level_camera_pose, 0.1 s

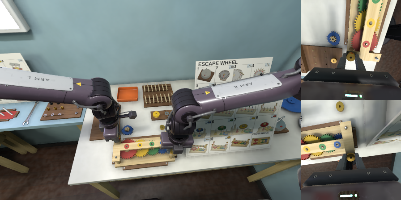R 94 570 220, 0 100 0, 100 0 4, 26. L -150 571 281, 0 100 0, 11 0 -99, 27. Base. Head -6 49. Camera 667, 0 75 66, 100 0 0
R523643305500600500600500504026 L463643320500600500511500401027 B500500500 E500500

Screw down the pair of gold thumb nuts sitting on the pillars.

R523642305500600500594500465041 L463643320500600500472500404042
